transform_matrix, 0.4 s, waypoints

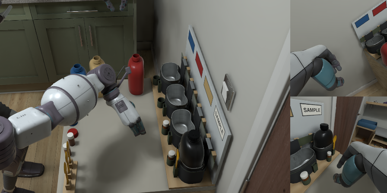R 778 -259 136, 36 14 -92, 42 -91 2, 9, tips 22 37 153, 23 79 154, 9 54 92. L 629 387 284, 15 2 -99, -98 -11 -15, 23, tips 21 -36 153, 29 -80 155, 5 -80 155. Base. Camera 816 -1060 1102, -2 71 -70, 100 4 1
right matrix: 0.837 0.415 0.357 0.778 0.391 -0.909 0.142 -0.259 0.384 0.020 -0.923 0.136; gripper: 0.009; thumb: 0.022 0.037 0.153; index: 0.023 0.079 0.154; middle: 0.009 0.054 0.092
left matrix: 0.108 -0.983 0.150 0.629 -0.994 -0.106 0.020 0.387 -0.004 -0.151 -0.988 0.284; gripper: 0.023; thumb: 0.021 -0.036 0.153; index: 0.029 -0.080 0.155; middle: 0.005 -0.080 0.155
base: 0.000 0.000 0.000

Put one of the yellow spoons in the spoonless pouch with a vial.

right matrix: 0.711 0.666 0.225 0.712 0.646 -0.745 0.166 -0.312 0.279 0.027 -0.960 0.158; gripper: 0.012; thumb: 0.021 0.035 0.153; index: 0.022 0.082 0.155; middle: 0.008 0.054 0.093
left matrix: 0.108 -0.983 0.149 0.629 -0.994 -0.106 0.022 0.387 -0.006 -0.151 -0.989 0.284; index: 0.029 -0.081 0.155
